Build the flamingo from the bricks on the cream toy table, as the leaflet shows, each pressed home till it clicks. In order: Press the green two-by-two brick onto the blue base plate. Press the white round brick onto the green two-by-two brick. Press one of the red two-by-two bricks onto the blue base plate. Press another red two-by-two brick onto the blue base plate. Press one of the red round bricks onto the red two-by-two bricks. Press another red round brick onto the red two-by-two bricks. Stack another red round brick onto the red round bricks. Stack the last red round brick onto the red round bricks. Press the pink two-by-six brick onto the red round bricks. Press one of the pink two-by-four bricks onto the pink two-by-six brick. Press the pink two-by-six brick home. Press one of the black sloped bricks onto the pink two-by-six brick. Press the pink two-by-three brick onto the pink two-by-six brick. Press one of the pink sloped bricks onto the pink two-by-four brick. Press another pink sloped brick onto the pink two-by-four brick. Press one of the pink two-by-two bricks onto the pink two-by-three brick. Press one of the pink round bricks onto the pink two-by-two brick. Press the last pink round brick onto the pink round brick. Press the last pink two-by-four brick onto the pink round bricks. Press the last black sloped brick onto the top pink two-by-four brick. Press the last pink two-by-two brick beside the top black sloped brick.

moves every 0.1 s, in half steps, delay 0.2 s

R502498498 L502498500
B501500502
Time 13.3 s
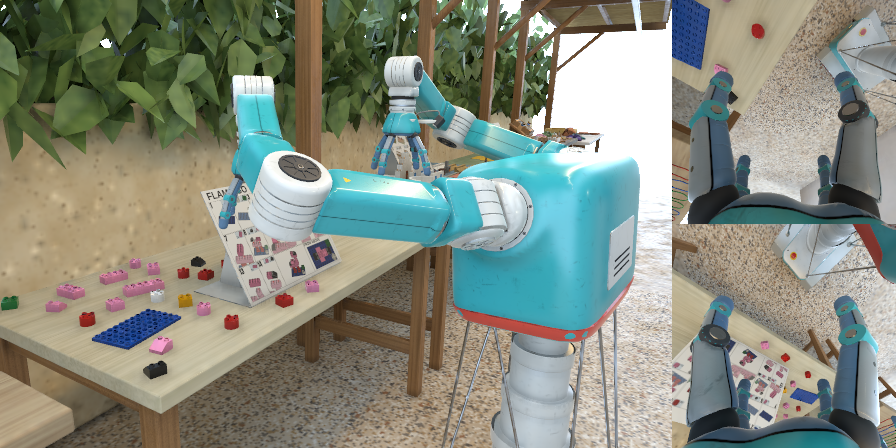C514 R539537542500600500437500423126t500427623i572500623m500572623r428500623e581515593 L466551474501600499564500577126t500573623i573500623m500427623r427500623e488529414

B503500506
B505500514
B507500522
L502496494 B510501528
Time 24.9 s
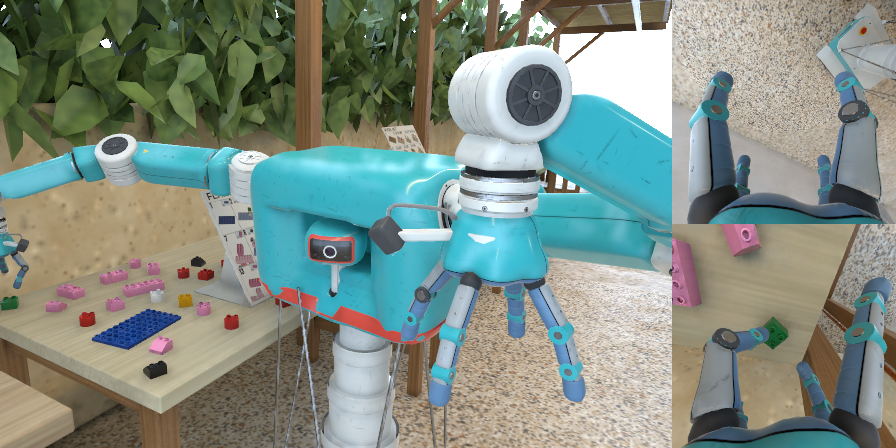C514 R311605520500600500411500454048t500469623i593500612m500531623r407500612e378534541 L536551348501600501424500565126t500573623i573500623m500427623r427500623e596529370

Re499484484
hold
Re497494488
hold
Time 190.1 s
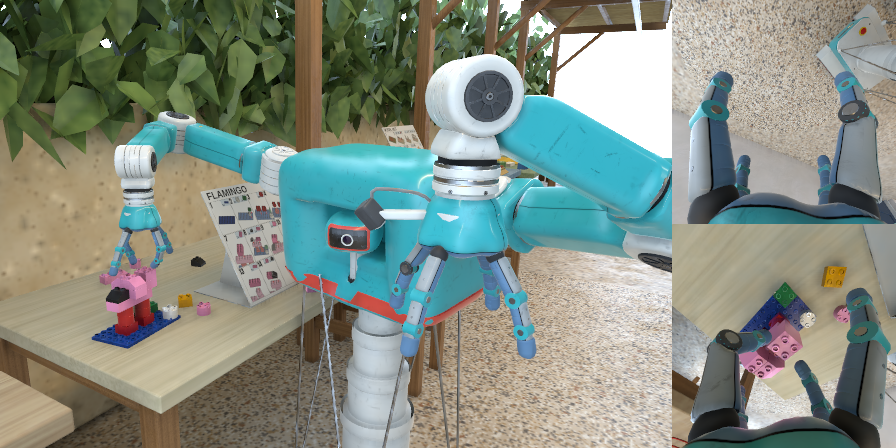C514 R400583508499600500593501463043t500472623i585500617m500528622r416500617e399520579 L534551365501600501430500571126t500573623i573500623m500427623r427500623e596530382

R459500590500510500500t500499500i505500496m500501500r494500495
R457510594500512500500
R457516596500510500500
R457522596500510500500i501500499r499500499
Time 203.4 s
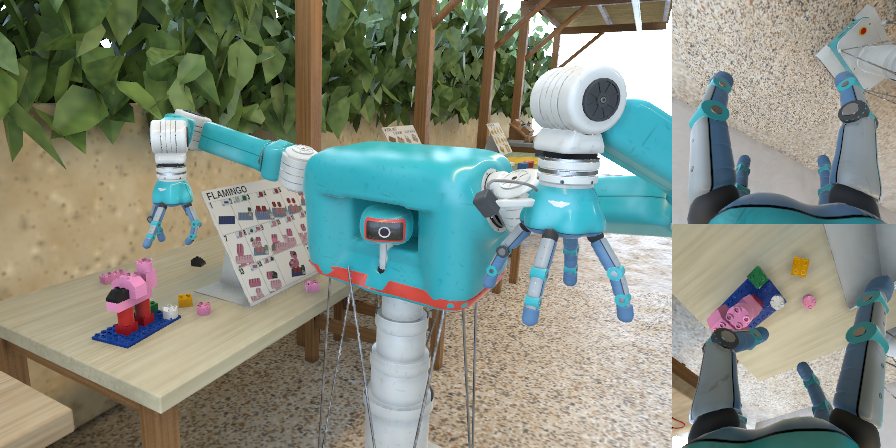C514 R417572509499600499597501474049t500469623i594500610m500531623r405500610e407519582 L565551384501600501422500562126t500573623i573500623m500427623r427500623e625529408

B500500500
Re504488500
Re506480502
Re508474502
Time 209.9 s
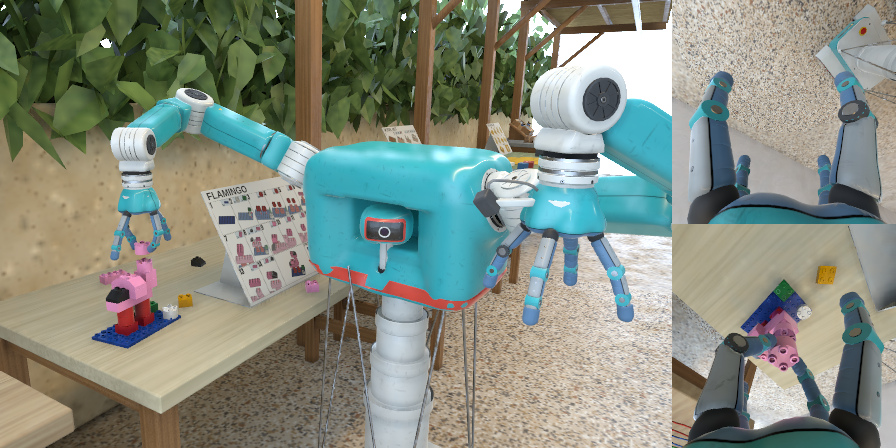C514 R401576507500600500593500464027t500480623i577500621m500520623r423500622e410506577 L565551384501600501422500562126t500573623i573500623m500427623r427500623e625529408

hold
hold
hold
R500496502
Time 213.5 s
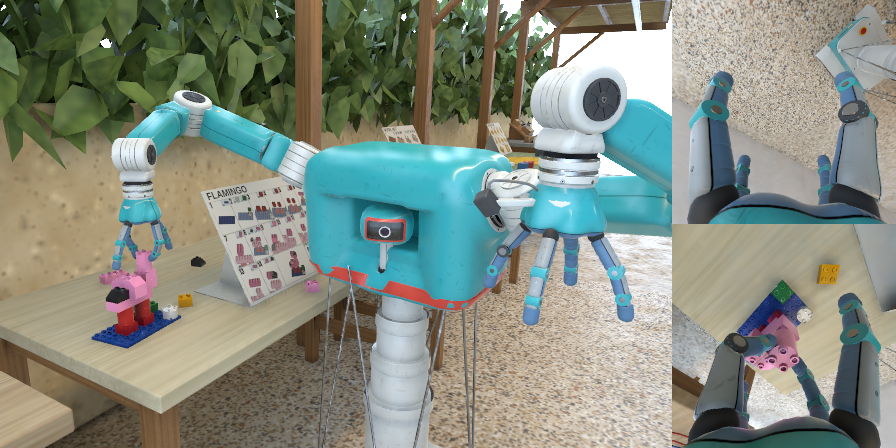C514 R401581507501600501593499463027t500480622i576500622m500520623r424500622e410508576 L565551384501600501422500562126t500573623i573500623m500427623r427500623e625529408

R500490502t500501500m500499500
R500472502t500493500i507500497m500508500r493500497
R498456506i512500493m500508500r488500494
R485458525500502500500t500493500i512500493r489500493
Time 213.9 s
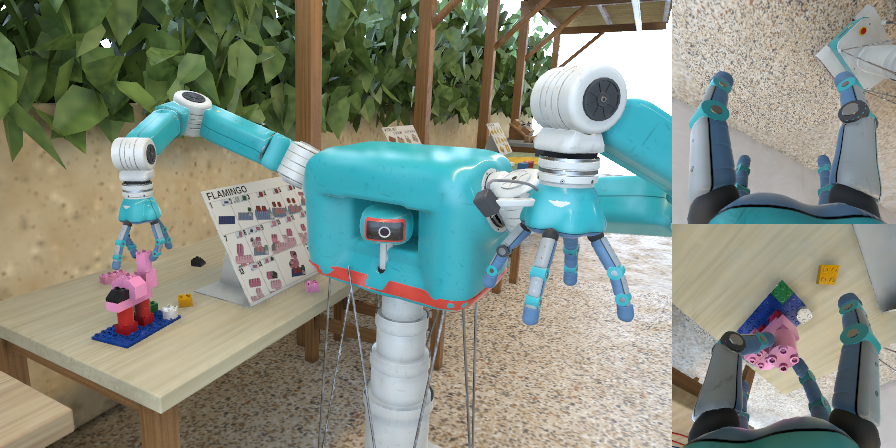C514 R401580507501600501593499463032t500477623i576500622m500522623r424500622e410508576 L565551384501600501422500562126t500573623i573500623m500427623r427500623e625529408

R468470546500506500500i509500494m500504500r492500494
R455492563500508500500i509500493
R450512571500508500500i505500496r494500496
R446526575500508500500i506500495r495500496
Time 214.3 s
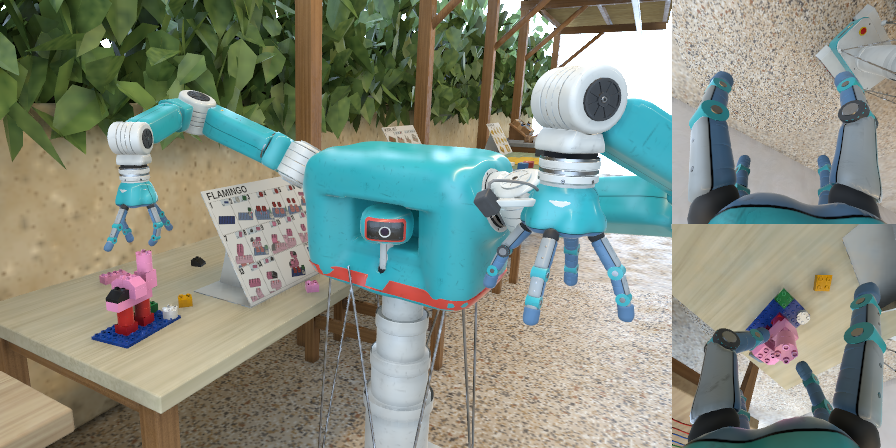C514 R397572512501600501592499461047t500470623i589500614m500530623r413500616e411508582 L565551384501600501422500562126t500573623i573500623m500427623r427500623e625529408

R446532577500510500500i503500497r490500491
R446536577500510500500i503500497
R448538575500508502500
R448540575500508502500
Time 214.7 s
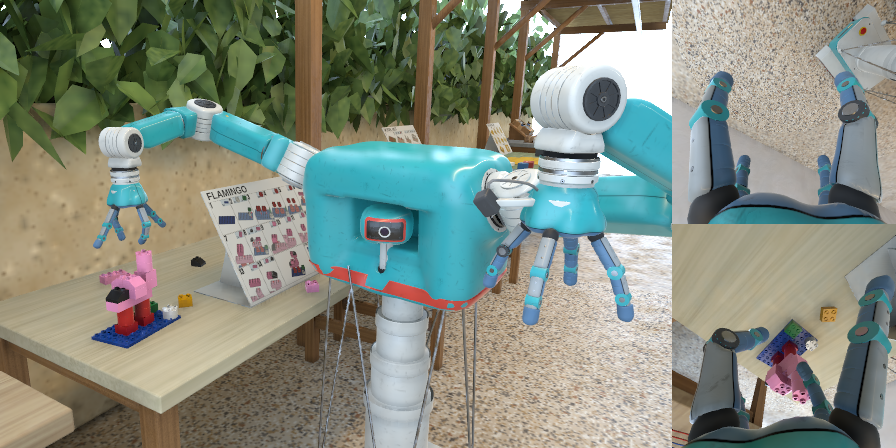C514 R385577528502600500589499455048t500469623i594500610m500531623r411500614e413513594 L565551384501600501422500562126t500573623i573500623m500427623r427500623e625529408

R446540577500510500500r497500497
R446538575500510500500r497500497
R448538573500508502500
R450540573500508502500
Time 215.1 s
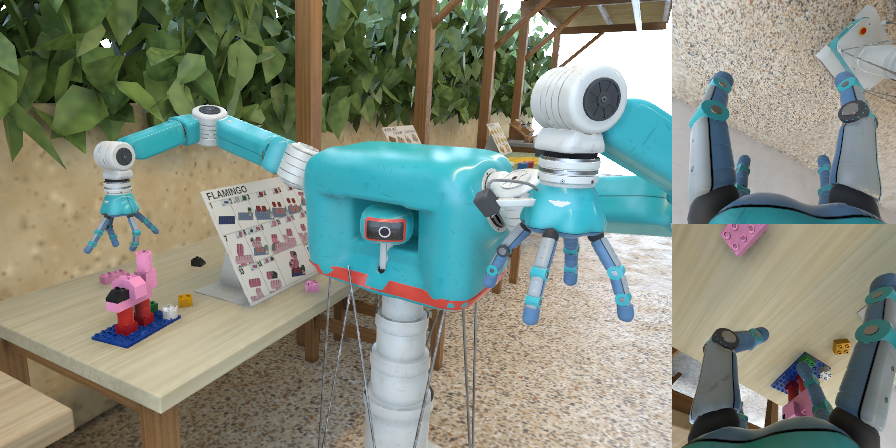C514 R373587544502600500586499449048t500469623i596500608m500531623r407500611e416517601 L565551384501600501422500562126t500573623i573500623m500427623r427500623e625529408

R450542571500510502500
R453542565500510502500
R459540558500508500500
R466538546500506500500
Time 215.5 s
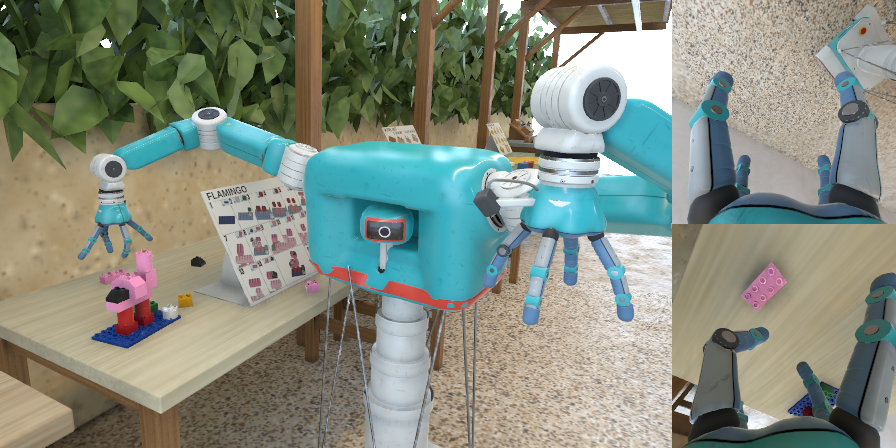C514 R361596560501600500582499443048t500469623i596500608m500531623r408500612e416519602 L565551385501600501422500562126t500573623i573500623m500427623r427500623e625529408

R476536533500504502500
R489522519
hold
hold
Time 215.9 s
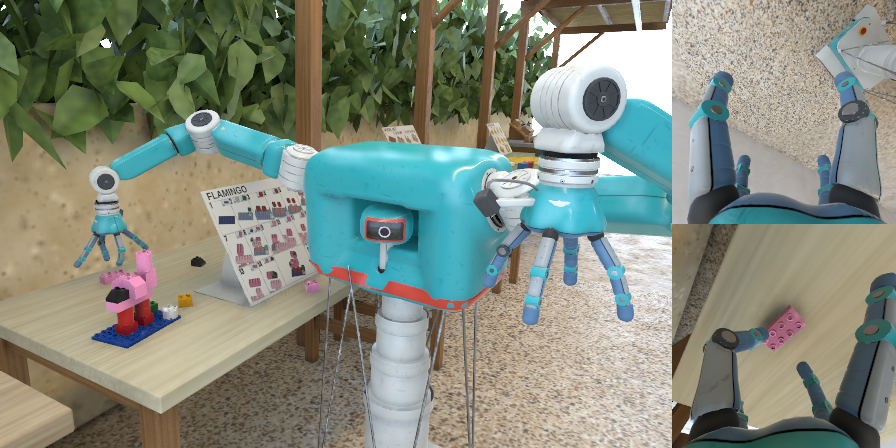C514 R354605570501600500579499439048t500469623i596500608m500531623r408500612e413521598 L565551384501600501422500562126t500573623i573500623m500427623r427500623e625529408

hold
R500510498500502500500
R500524498500504502500t500503500m500497500
R500532500t500502500i499500501m500496499
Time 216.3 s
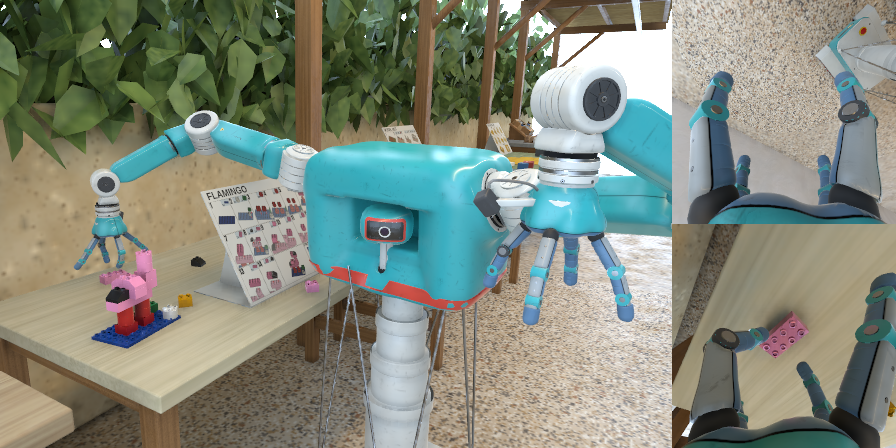C514 R353606571501600500579500439048t500469623i596500608m500531623r408500612e413521598 L565551384501600501422500562126t500573623i573500623m500427623r427500623e625529408

R500532502i501500500m500497500
R500524502t500504500m500496500
R500516500t500504501
Rm500496501
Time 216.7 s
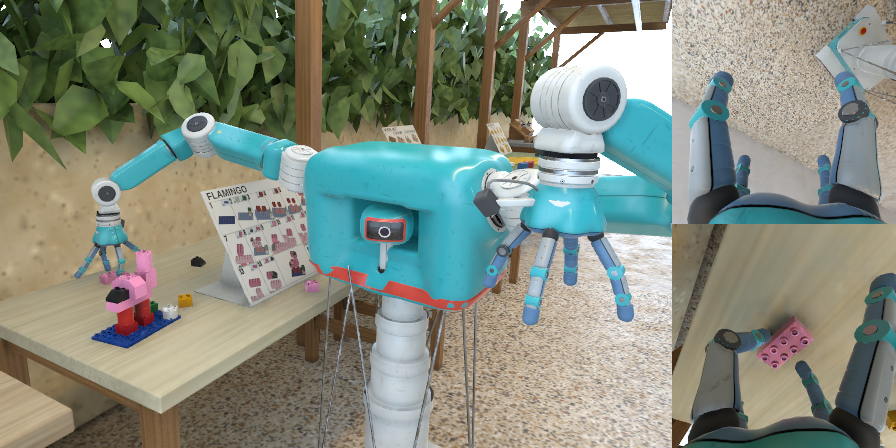C514 R353613571500600500578500437043t500471623i596500608m500528622r408500612e411523596 L565551384501600501422500562126t500573623i573500623m500427623r427500623e625529408

R502500500t500504500m500496500
Rt500505500i501500499m500495500
Rt500505500m500495500
Rt500505500m500495500
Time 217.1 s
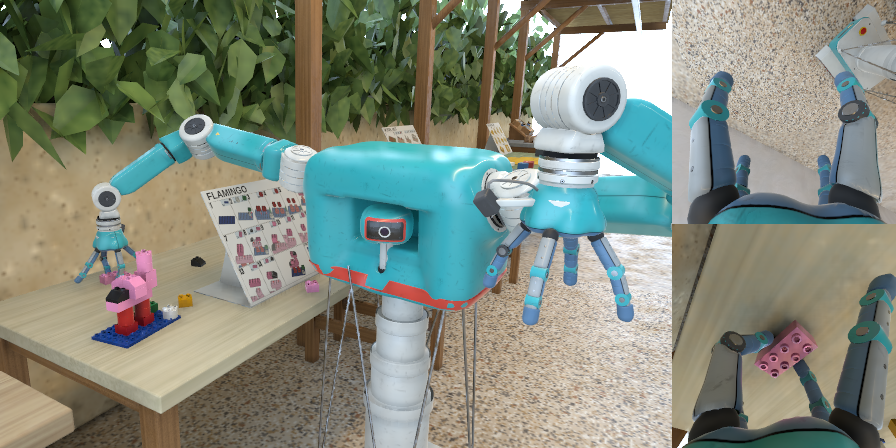C514 R353616571500600500578500438035t500476623i595500609m500524623r408500612e411524595 L565551384501600501422500562126t500573623i573500623m500427623r427500623e625529408

Rt500502499i501500499m500497499
R500494500t500506497i499500500m500491496r498500498
R500476500t500510495i497500503m500486493r501500501
R502454498500498498500i495500504m500485493r503500503
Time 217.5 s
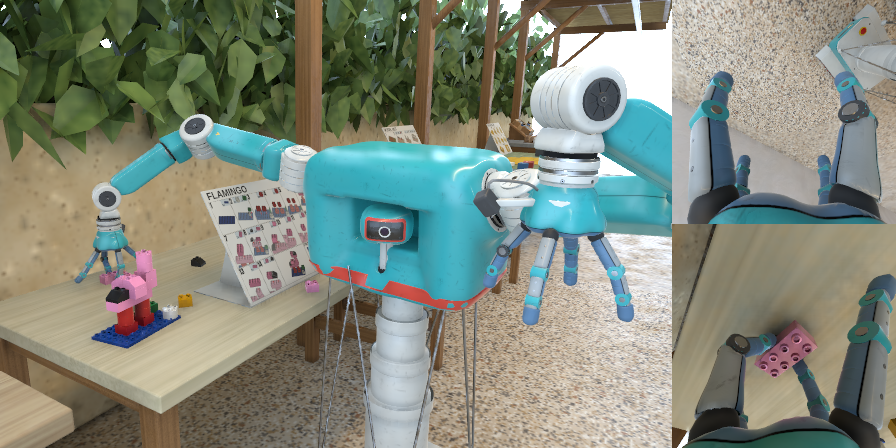C514 R353615571500600500578500438029t500479624i595500610m500521624r408500612e411524595 L565551384501600501422500562126t500573623i573500623m500427623r427500623e625529408

R513440485500496498500t500511495i495500504m500485493r504500503
R524436471500494500500i495500504r504500503
R536438454500492500500i495500503r504500503
R543440442500490500500
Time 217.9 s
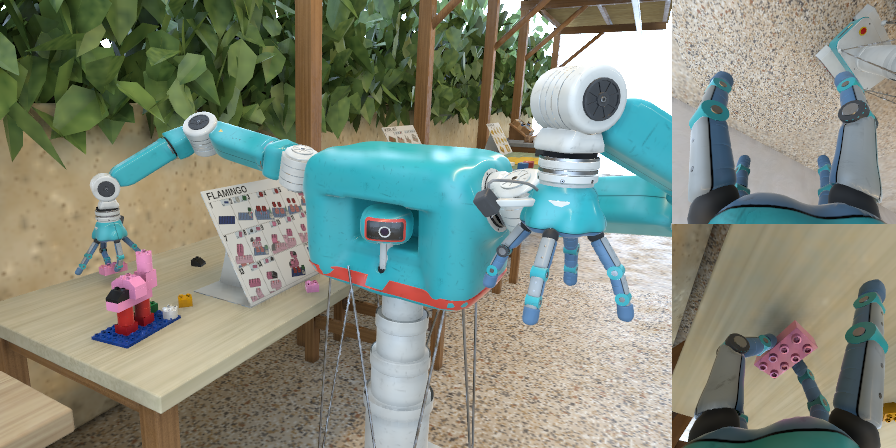C514 R354607569501600500579499439027t500480623i590500614m500520623r411500615e413522598 L565551384501600501422500562126t500573623i573500623m500427623r427500623e625529408

R548444433500490500500
R552448429500492500500i495500503
R554452427500492498500
R556454425500490498500i494500503
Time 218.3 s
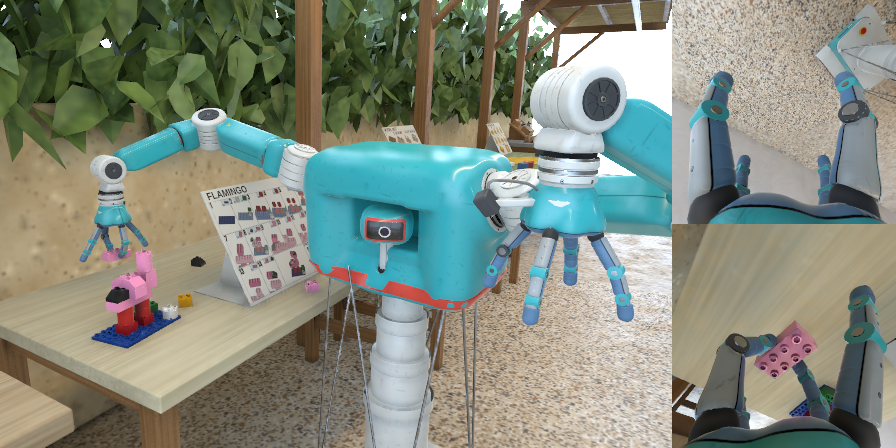C514 R363595557500600500583500444027t500480623i584500617m500520623r414500617e416519602 L565551384501600501422500562126t500573623i573500623m500427623r427500623e625529408

R556454425500490500500
R554454425500490500500
R554456425500490500500i497500501e488480467
R556458425500490498500
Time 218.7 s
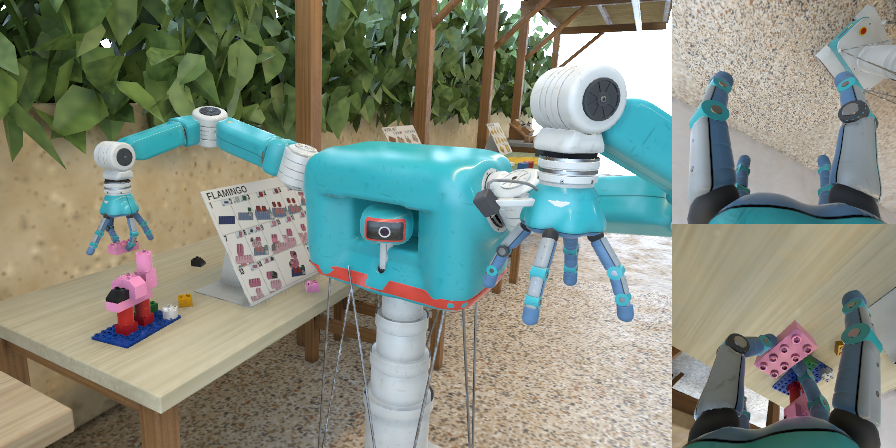C514 R375585541500600500587500450027t500480623i578500621m500520623r415500617e415517600 L565551384501600501422500562126t500573623i573500623m500427623r427500623e625529408

R556456425500492498500
R554460427500492500500
R552466429500492500500
R549472435500492498500
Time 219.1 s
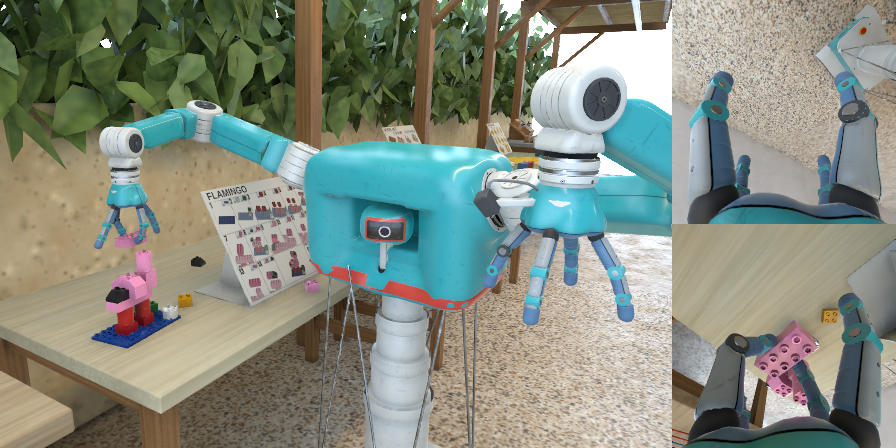C514 R388575524500600501590500456027t500480623i576500622m500520623r415500617e412513592 L565551384501600501422500562126t500573623i573500623m500427623r427500623e625529408

R541484446498492500500
R532496458498494500500e496486464
R519502477
hold
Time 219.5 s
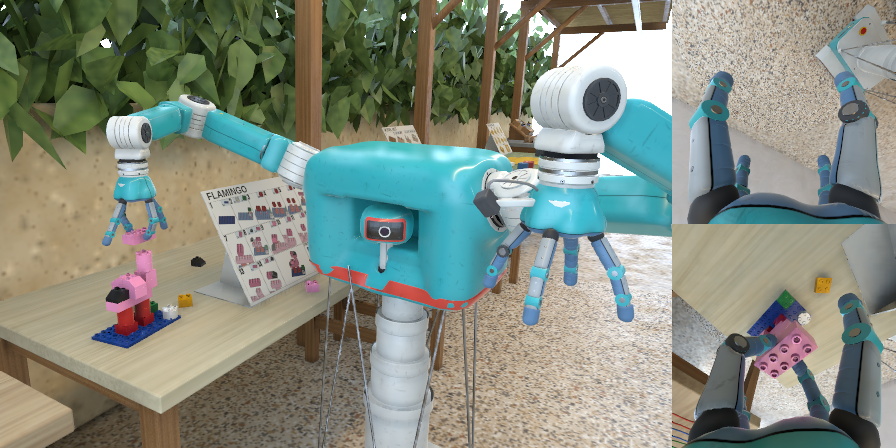C514 R398570510500600501592500462027t500480623i576500622m500520623r415500617e410510581 L565551384501600501422500562126t500573623i573500623m500427623r427500623e625529408

hold
hold
R500504500t500513494i501500500m500481491
R500510500500500502500t500521488i502500499m500471482r499500499
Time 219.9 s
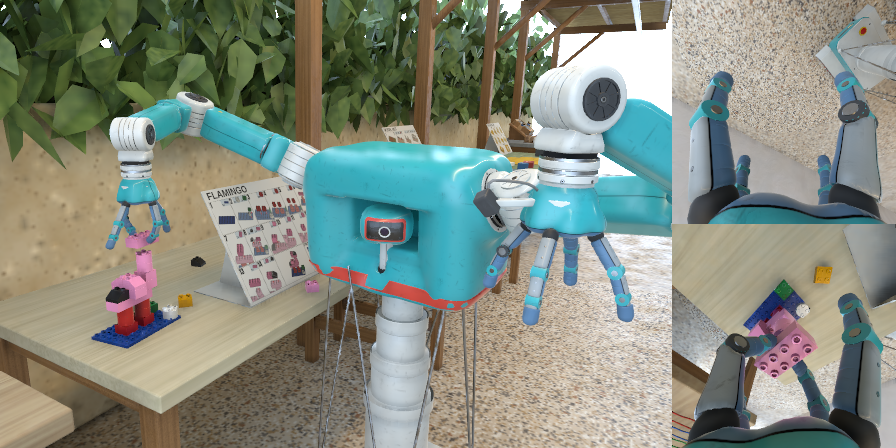C514 R400571507500600500593500463027t500480623i576500622m500520623r415500617e410508578 L565551384501600501422500562126t500573623i573500623m500427623r427500623e625529408

R502514502t500525484m500465475
R502514502t500525484i499500500r500500499
R500510502r499500499
R500508500t500524485
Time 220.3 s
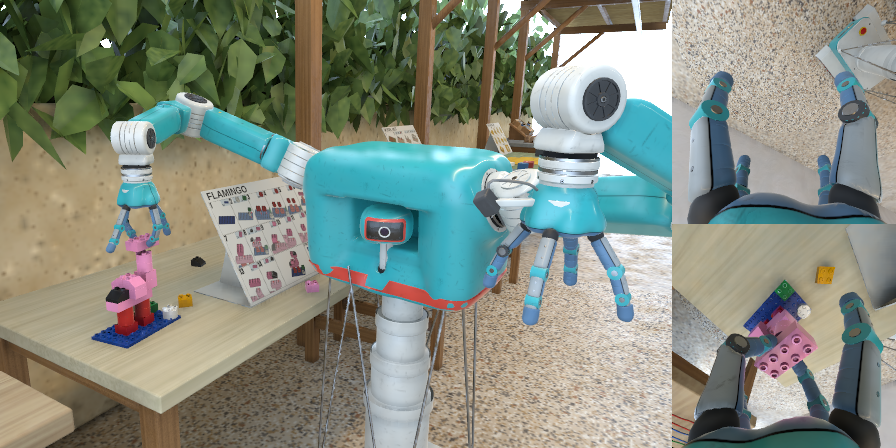C514 R400573507499600500593501463025t500481622i577500621m500520623r416500618e410509578 L565551384501600501422500562126t500573623i573500623m500427623r427500623e625529408

Rr497500498
hold
hold
R502498500500502500500
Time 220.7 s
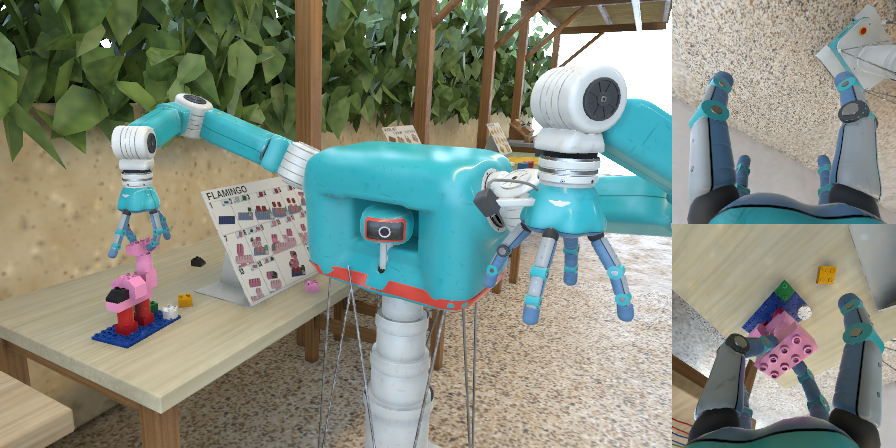C514 R400575507499600500593501463025t500481622i576500621m500520622r419500620e409509578 L565551384501600501422500562126t500573623i573500623m500427623r427500623e625529408

hold
hold
R502500502
hold
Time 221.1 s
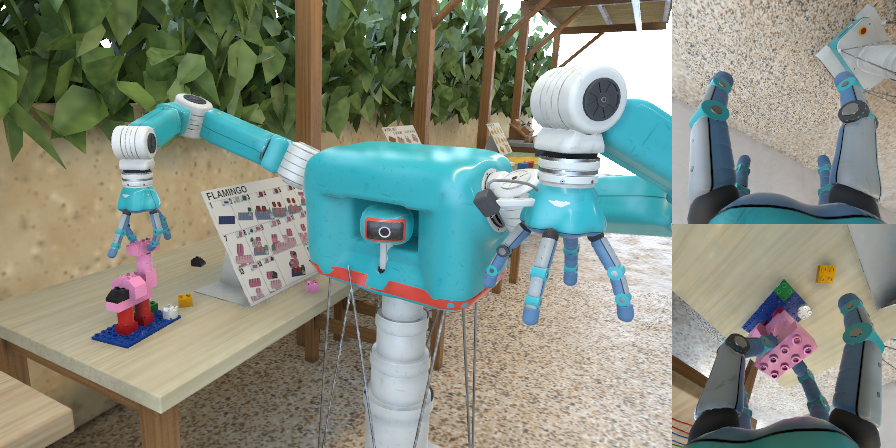C514 R401575507500600500593501462025t500481622i576500621m500520622r418500619e409509578 L565551384501600501422500562126t500573623i573500623m500427623r427500623e625529408

hold
hold
R502504500
R500508500
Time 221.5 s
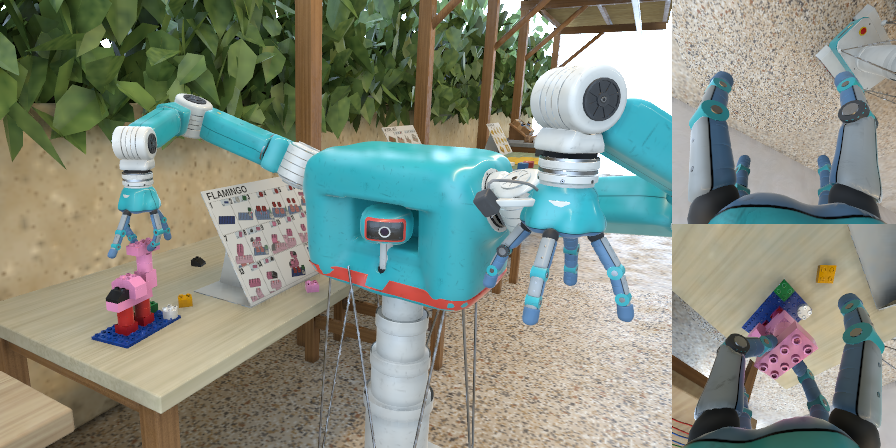C514 R401575507499600500593501462025t500481622i576500621m500520622r418500619e409510578 L565551384501600501422500562126t500573623i573500623m500427623r427500623e625529408

R500508502
R502510502
hold
R500510502
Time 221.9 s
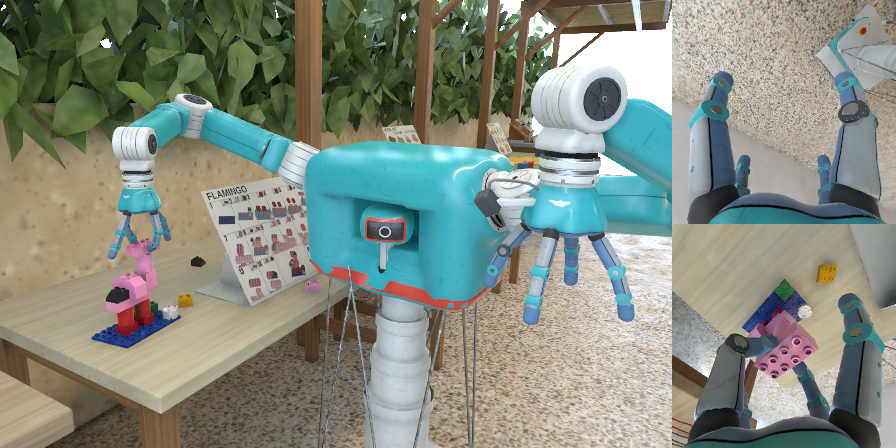C514 R401575506499600500593501462025t500481622i576500621m500520622r418500619e409510578 L566551385501600501422500562126t500573623i573500623m500427623r427500623e625529408

R500510502
hold
R500510502
hold
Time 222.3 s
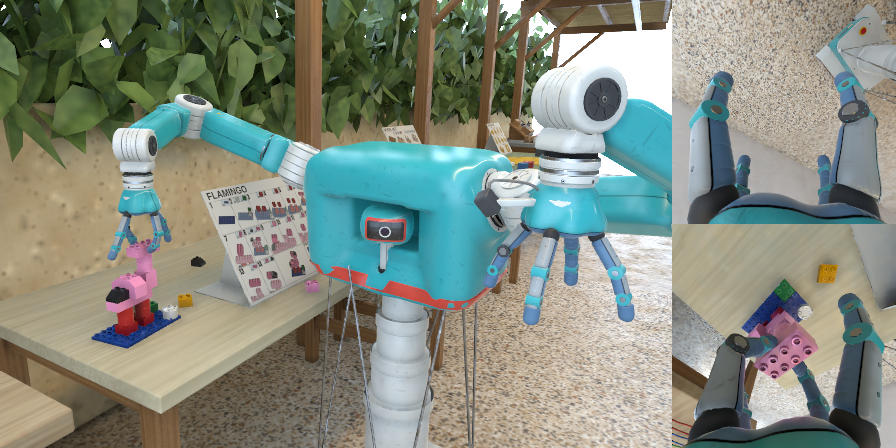C514 R401576506499600500593501462025t500481622i576500621m500519622r417500619e409510578 L566551385501600501422500562126t500573623i573500623m500427623r427500623e625529408

hold
hold
R500512502
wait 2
R500512502
R500514502
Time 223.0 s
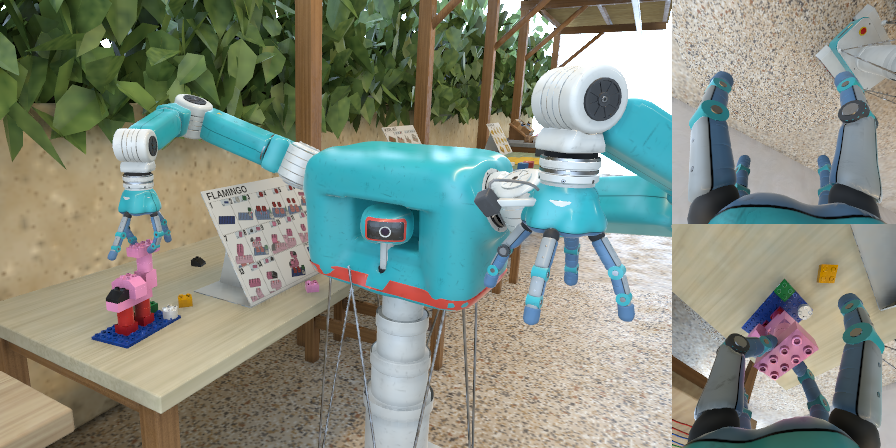C514 R401576506499600500593501462025t500481622i576500621m500519622r417500619e409510578 L566551385501600501422500562126t500573623i573500623m500427623r427500623e625529408

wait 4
R498500500t500513494m500481491r499500499
Rt500501500m500499500r499500500
R500500500t500499500m500501500
R500496502t500497500m500502500r499500499
R500494500t500497500m500502500
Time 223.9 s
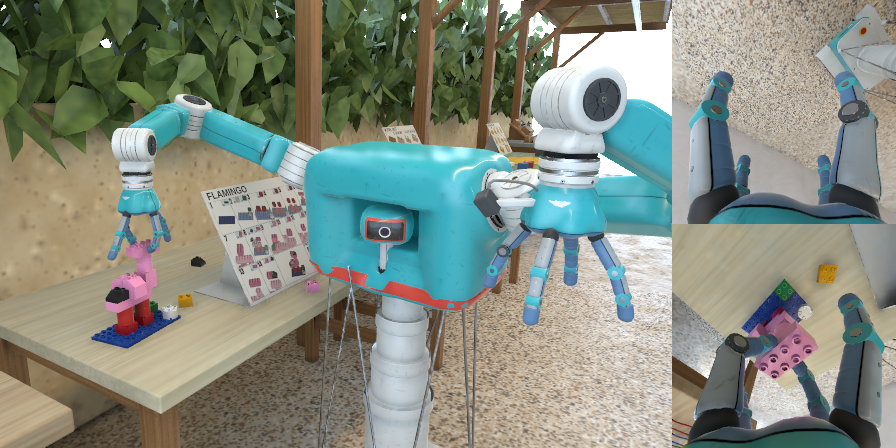C514 R401576506499600500593501462027t500481622i576500621m500521622r418500620e409510578 L565551384501600501422500562126t500573623i573500623m500427623r427500623e625529408

R500490500t500500499i501500499m500499500
R502470502t500493500i508500496m500507500r496500497
R501452510500504500500t500492500i513500493r491500494
R500456538500516500500t500493501i512500493m500507500r489500492
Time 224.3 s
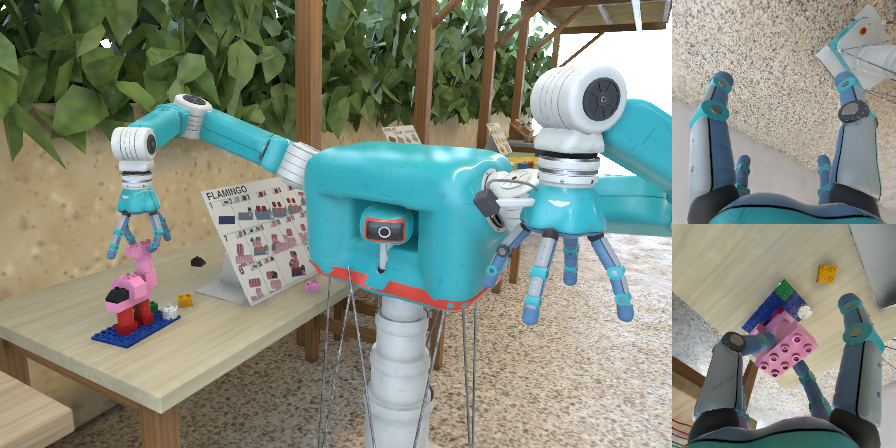C514 R401575506500600500593501462032t500478622i576500621m500523623r417500619e409510578 L565551384501600501422500562126t500573623i573500623m500427623r427500623e625529408

R502474568500526500500i512500492r491500493
R503496588500532500500i509500493
R501514598500536500500t500499500i507500495r497500497
R502528602500538500500m500501500r497500497
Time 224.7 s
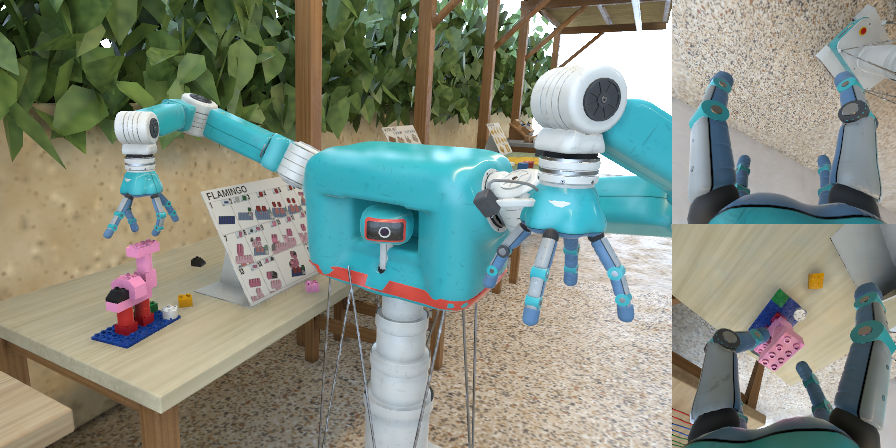C514 R400567514499600500588501452047t500470623i589500614m500530623r407500612e412510586 L565551384501600501422500562126t500573623i573500623m500427623r427500623e625529408

R502534604500540498500r497500497
R502536602500540498500r498500498
R502538602502538500500
R502540602502538500500r498500498e562540575
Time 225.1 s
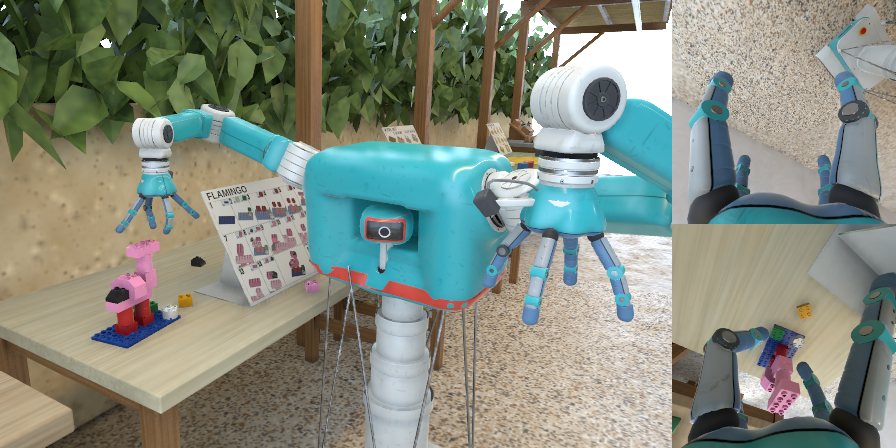C514 R400573536500600500571500429048t500469623i596500608m500531623r407500612e420516606 L565551384501600501422500562126t500573623i573500623m500427623r427500623e625529408

R502540602500538500500r498500498
R501538600500538500500r498500498
R501538600502540500500
R501540600500540498500
